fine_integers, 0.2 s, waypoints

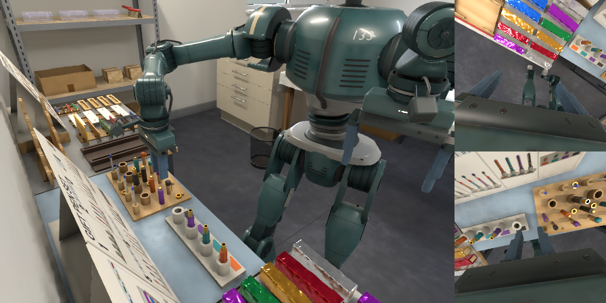R 443 -274 935, 0 0 -100, -28 -96 0, 30. L 371 200 1101, 0 0 -100, 0 -100 0, 110. Base. Camera 837 224 1355, -70 -51 -51, -60 80 2
44253,-27360,93469,-31054,4458,-13,3003,37144,20044,110108,31406,25,1,11000,0,0,0

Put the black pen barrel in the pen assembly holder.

42772,-36926,92568,-31090,4173,-92,3003,37127,20026,110115,31416,25,7,11000,-1,2,2
